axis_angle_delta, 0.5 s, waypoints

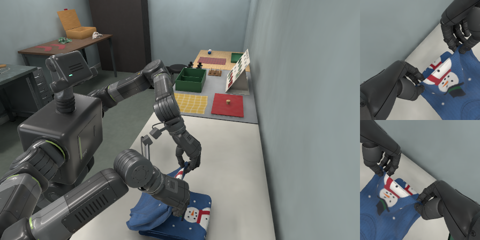R 488 -237 205, -12 22 -97, 99 14 -9, 0, tips 19 44 122, 19 59 126, 3 56 125, -13 51 121, -27 53 110. L 508 -96 205, -15 2 -99, -94 30 15, 2, tips 13 -41 123, 24 -57 126, 3 -58 126, -13 -52 122, -28 -52 110. Base. Camera 555 -647 747, -10 84 -53, 99 12 1

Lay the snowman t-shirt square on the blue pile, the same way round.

right position: 7.5 -1.2 -7.3; rotation: 0.11 0.99 0.00 12.4; thumb: 0.1 2.5 -1.4; index: 0.0 -2.0 -0.8; middle: 0.1 -0.8 -0.4; ring: 0.0 0.0 0.0; little: 0.0 0.0 0.0
left position: 7.5 -1.2 -7.3; rotation: 0.13 0.99 -0.02 12.5; gripper: 0.0; thumb: 0.6 -2.9 -1.5; index: -0.4 1.8 -0.8; middle: 0.1 1.1 -0.5; ring: 0.0 0.0 0.0; little: 0.0 0.0 0.0
base: 0.0 0.0 0.0
